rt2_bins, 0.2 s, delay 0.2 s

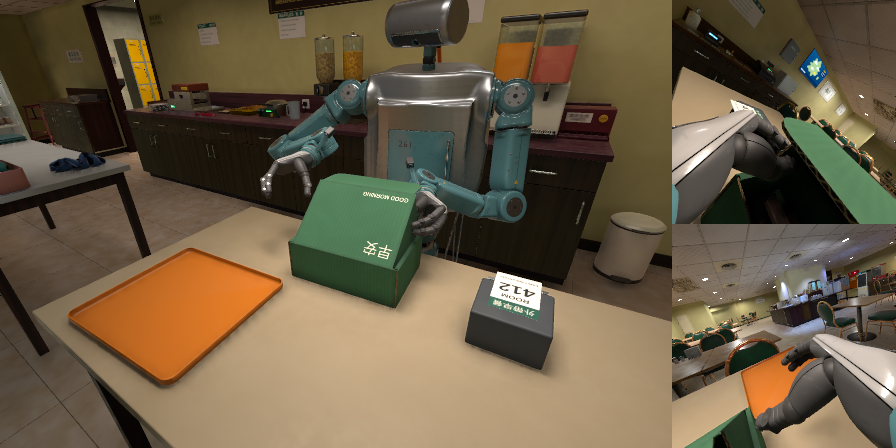R 537 -248 176, 77 40 -50, 53 -84 13, 78, tips 15 0 125, 21 93 126, 4 94 126. L 541 54 135, 90 -42 -14, -42 -91 0, 0, tips 16 -45 123, 22 -60 125, 4 -61 125. Base. Camera 1181 153 458, -82 -35 -45, -38 92 -3

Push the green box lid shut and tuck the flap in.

0 125 134 139 114 145 144 47 128 128 128 128 128 128 128 128 128 128 128 128 128 128 128 255 128 128 128 128 128 128 128 128 128 128 128 128
